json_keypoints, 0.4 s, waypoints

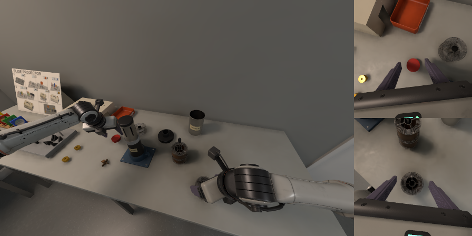R 341 -82 62, 32 18 -93, 48 -88 0, 102. L 548 413 52, 39 13 -91, 33 -94 0, 74. Base. Head 7 41. Camera 153 10 554, 75 9 -66, 12 -99 0
{"right": {"points": [303.1, -102.9, 174.1, 312.1, -27.9, 62.6, 370.9, -135.2, 62.3]}, "left": {"points": [501.5, 396.7, 161.9, 563.3, 368.5, 52.4, 532.6, 457.2, 52.5]}, "base": [0.0, 0.0, 0.000], "head": [0.116, 0.722]}

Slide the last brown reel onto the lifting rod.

{"right": {"points": [303.9, -101.1, 134.3, 319.9, -38.7, 22.8, 364.7, -120.6, 22.5]}, "left": {"points": [501.6, 396.7, 162.0, 563.3, 368.5, 52.5, 532.6, 457.1, 52.5]}, "base": [-0.1, 0.0, 0.000]}
